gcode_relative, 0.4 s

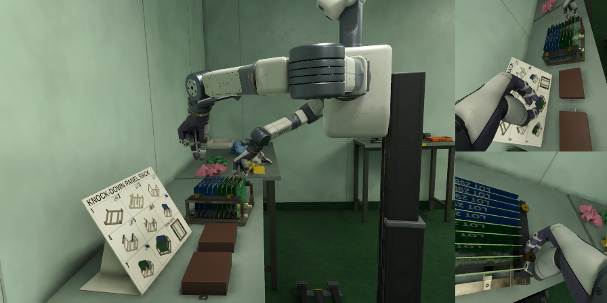R 512 -310 953, -1 14 -99, 91 -42 -6, 16, tips 14 31 124, 24 59 124, 6 65 126, -10 43 56, -22 42 51. L 479 301 1175, 0 0 -100, -65 76 0, 11, tips 15 -34 124, 24 -60 126, 7 -60 126, -10 -40 66, -22 -39 59. Base. Camera 140 1183 1336, 28 -95 -16, -96 -27 -5

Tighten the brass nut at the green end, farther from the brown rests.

T1 G91 G1 X-0.5 Y3.1 Z0.0 A0.2 B-1.3 C6.9 S1.3
T1 M100 (thumb) 0.1 1.8 -2.4
T1 M100 (middle) 0.7 -1.7 -1.7
T2 G91 G1 X0.0 Y0.0 Z0.0 A0.0 B0.0 C0.0 S11.6
